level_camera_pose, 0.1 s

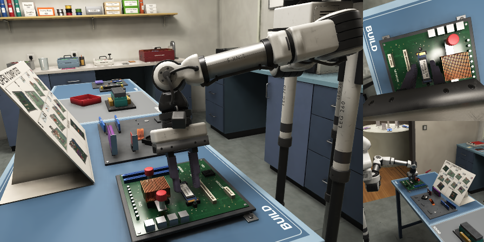R -3 297 509, 11 94 -31, -94 1 -33, 32. Base. Camera 335, -1 30 95, 100 5 0
R499574377511594469406501467032 B500500500

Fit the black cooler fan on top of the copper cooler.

R499567379511594468405501469032
